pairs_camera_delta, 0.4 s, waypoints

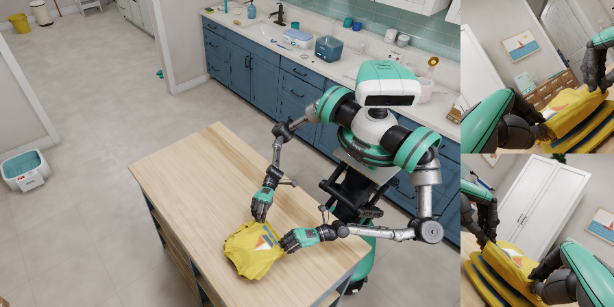R 137 279 1316, -19 98 6, -40 -2 -92, 0, tips 10 40 124, 22 51 126, 4 56 129, -13 47 122, -28 49 110. L 213 355 1230, -64 57 51, 74 31 59, 0, tips 18 -44 124, 22 -57 127, 3 -49 126, -13 -47 122, -28 -49 109. Base. Camera 1200, -5 -72 -69

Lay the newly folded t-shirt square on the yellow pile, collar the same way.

R: position x=+3 y=+7 z=+10 rotation rx=+0.1 ry=+0.0 rz=-0.1 thumb thumb_x=+13 thumb_y=+49 thumb_z=-32 index index_x=-4 index_y=-28 index_z=-15 middle middle_x=+1 middle_y=-22 middle_z=-12 ring ring_x=+0 ring_y=+0 ring_z=+0 little little_x=+0 little_y=+0 little_z=+0 | L: position x=+3 y=+7 z=+10 rotation rx=+0.0 ry=+0.0 rz=-0.1 thumb thumb_x=+4 thumb_y=-44 thumb_z=-32 index index_x=-5 index_y=+34 index_z=-18 middle middle_x=+3 middle_y=+15 middle_z=-9 ring ring_x=+0 ring_y=+0 ring_z=+0 little little_x=+0 little_y=+0 little_z=+0 | base forward=+0 left=+0 turn_left=+0.0
